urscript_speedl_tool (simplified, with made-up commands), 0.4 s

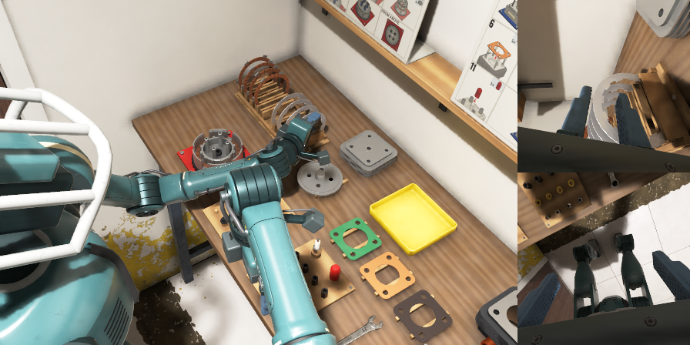R -9 760 454, 0 100 0, 32 0 -95, 110. L 127 937 982, 46 24 85, -25 96 -14, 30. Base. Camera 1047, 0 75 66, 100 0 0

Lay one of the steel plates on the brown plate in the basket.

right: speedl(in_tool([0.000, 0.000, 0.000, 0.00, 0.00, 0.00]), a=5)
right: rq_move(0)
left: speedl(in_tool([-0.004, -0.004, 0.015, 0.00, 0.00, 0.00]), a=5)
left: rq_move(186)
set_base([0.000, 0.000, 0.000])
